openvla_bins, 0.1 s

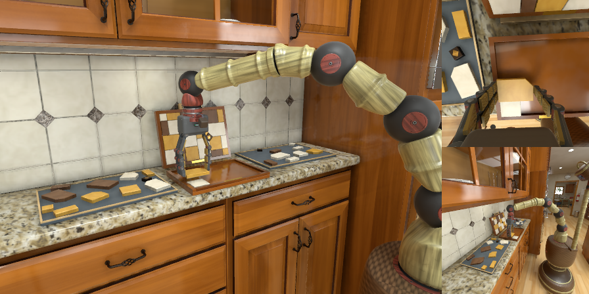R -89 71 981, 1 97 24, 86 -13 50, 82. Base. Camera 351, -2 -97 -23

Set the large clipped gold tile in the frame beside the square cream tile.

129 129 129 128 128 128 150 128 128 128
